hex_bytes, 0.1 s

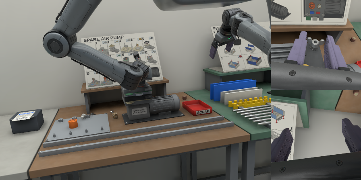R 429 133 1179, -2 79 61, -91 23 -34, 94. L 21 220 1105, 9 33 94, 100 0 -10, 35. Base. Camera 1268, -2 24 97, 100 9 0

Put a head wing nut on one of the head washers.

80080080080080080000080080080080080080083E800800800
